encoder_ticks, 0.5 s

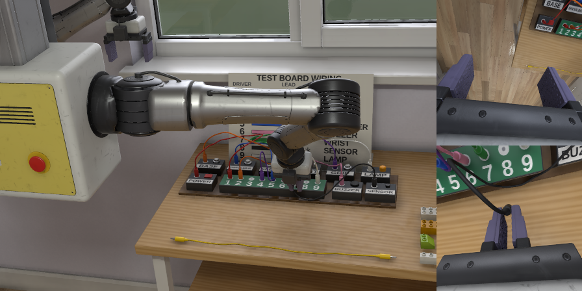R joints 79 81 -118 114 47 -41 57, 414 -461 87, 40 -2 -92, -5 -100 1, 11. L joints 83 10 -63 91 83 -115 78, 506 -7 399, 0 0 -100, 0 -100 0, 94. Torso joints 487. Base. Camera -1072 -758 974, 85 28 -45, 27 -96 -9
2952,2971,708,3341,2581,1580,2701,11,2996,2167,1328,3085,2995,735,2932,94,487,0,0,2048

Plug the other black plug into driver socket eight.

2981,2869,669,3192,2608,1685,2670,0,2997,2167,1328,3084,2997,733,2932,94,486,0,0,2048
